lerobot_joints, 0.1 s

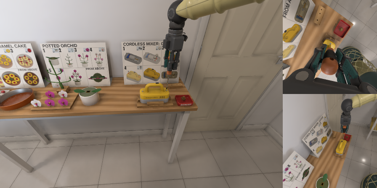R joints 143 17 43 91 -39 -73 107, 754 -45 243, 1 -1 -100, -89 -45 -1, 30. Torso joints 504. Camera 136 13 515, 78 12 -61, 16 -99 0
{"j1.pos": 142.6, "j2.pos": 17.0, "j3.pos": 43.4, "j4.pos": 90.7, "j5.pos": -38.5, "j6.pos": -72.9, "j7.pos": 107.1, "grip.pos": 27, "t1.pos": 503.6}

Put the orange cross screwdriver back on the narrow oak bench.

{"j1.pos": 142.5, "j2.pos": 17.3, "j3.pos": 43.9, "j4.pos": 90.4, "j5.pos": -38.8, "j6.pos": -73.6, "j7.pos": 107.4, "grip.pos": 19, "t1.pos": 503.8}
